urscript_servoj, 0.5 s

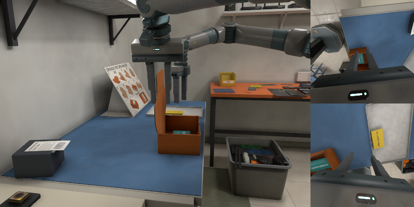R joints 104 39 -110 91 -79 79 -109, 661 -251 113, 0 1 -100, -37 -93 0, 70. L joints 114 45 -111 84 -59 77 -54, 673 269 227, 1 -31 -95, 100 3 0, 29. Torso joints 646. Base. Camera 562 947 374, 18 -96 -23, -98 -18 -2
servoj([1.8141, 0.6746, -1.9196, 1.5841, -1.3761, 1.3718, -1.9028]) # right
rq_move(116) # right
servoj([1.9846, 0.7797, -1.9418, 1.4622, -1.0222, 1.3426, -0.9478]) # left
rq_move(196) # left
set_torso([0.646])
set_base([0.000, 0.000, 0.0000])

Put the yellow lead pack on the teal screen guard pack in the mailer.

servoj([1.7185, 0.7374, -1.9061, 1.4038, -1.4246, 1.3509, -2.4975]) # right
rq_move(125) # right
servoj([1.9845, 0.7792, -1.9420, 1.4613, -1.0220, 1.3435, -0.9482]) # left
